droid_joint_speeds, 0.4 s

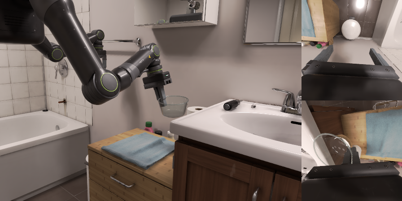R joints 12 26 105 11 -109 5, 473 -405 278, 12 -27 -95, 4 96 -27, 4. L joints 49 11 68 14 -115 8, 641 234 363, 0 0 -100, 0 100 0, 110. Torso joints 775. Camera -243 -932 479, 75 62 -21, 64 -77 3

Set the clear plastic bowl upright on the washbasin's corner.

[-0.10, 0.67, 0.35, 0.75, -0.14, 0.34, 0.94, 0.00, 0.00, 0.00, 0.00, 0.00, 0.00, 0.00, 0.000]
